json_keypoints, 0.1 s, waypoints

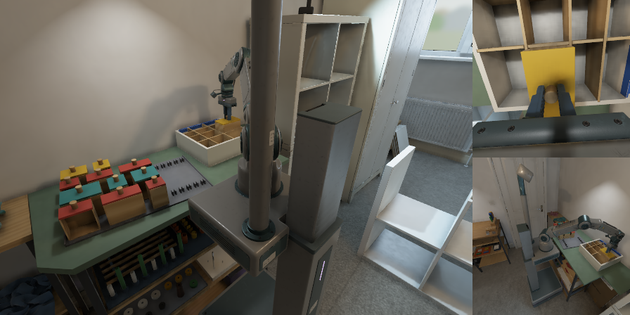R 621 -346 173, 0 1 -100, 100 -3 0, 20. Base. Camera -382 501 617, 65 -59 -48, -68 -74 -2
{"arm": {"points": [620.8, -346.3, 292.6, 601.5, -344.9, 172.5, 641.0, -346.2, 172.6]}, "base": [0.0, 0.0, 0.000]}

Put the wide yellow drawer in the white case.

{"arm": {"points": [620.8, -346.2, 265.4, 611.4, -345.2, 145.4, 631.4, -346.1, 145.5]}, "base": [0.0, 0.0, -0.001]}
